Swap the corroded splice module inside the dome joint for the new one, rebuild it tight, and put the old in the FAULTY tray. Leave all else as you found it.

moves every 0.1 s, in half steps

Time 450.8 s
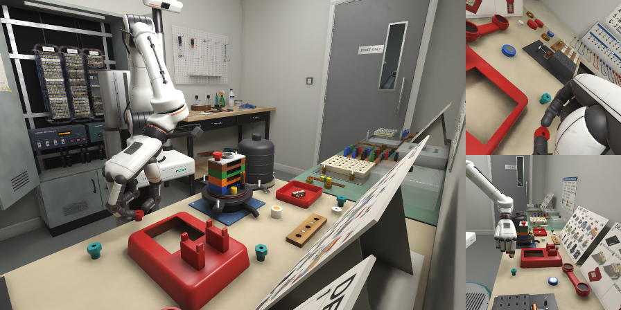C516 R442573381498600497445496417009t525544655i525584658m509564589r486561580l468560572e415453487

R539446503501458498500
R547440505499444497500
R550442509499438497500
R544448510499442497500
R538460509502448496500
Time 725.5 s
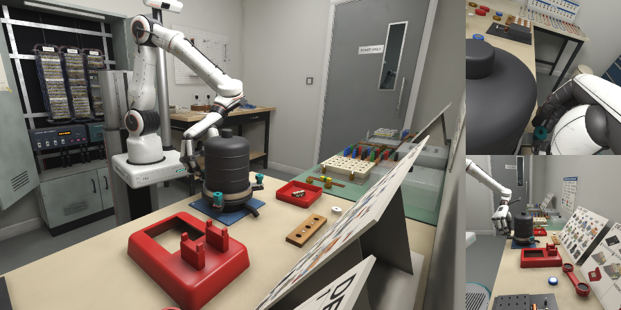C516 R477565435511597477410500457019t518546676i535585679m509588678r486557588l470556579e417450505

Rt501495500i500506500m500505500r500500501l501500501
Rt502494500i499508499m500506500r500500503l500500502
Rt503496500i499505499m500503500l500500502
Ri499502500r500500503l500500502
Rm500499500r499500503l500500502
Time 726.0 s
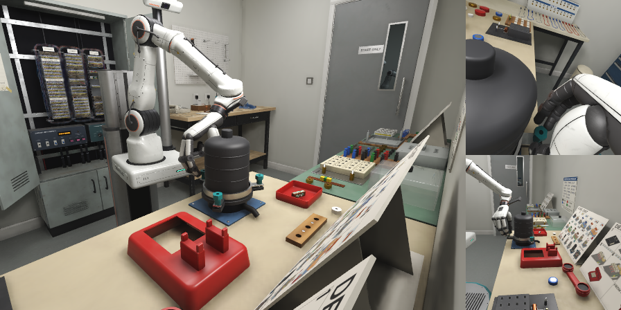C516 R477564435511597477410500457031t521541676i534593678m509593678r486557591l469556582e417450505

Rl500500502
hold
Rl501499501
Rl501499501
hold
R499500502
R499500502500494500500
R496500498500458500500
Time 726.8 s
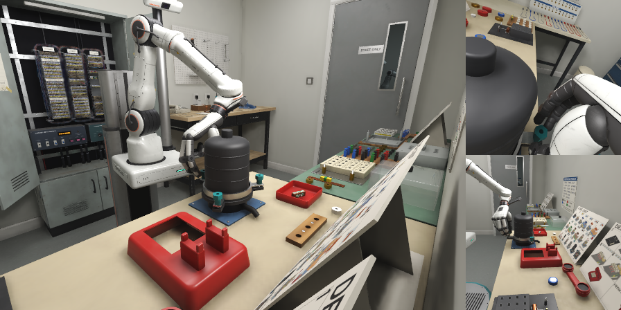C516 R477565435512597477412500452031t521540676i534593678m509592678r486557594l470555584e417450506

R491498495501416498500t500501501i500497500m500499501
R488498498501402498500t500504501i500494500m500496501
R489498499501406498500m500495500
R494498499498428499500t500506500i500494500m500494500
R496496500498462499500t500506500i500494500m500494500
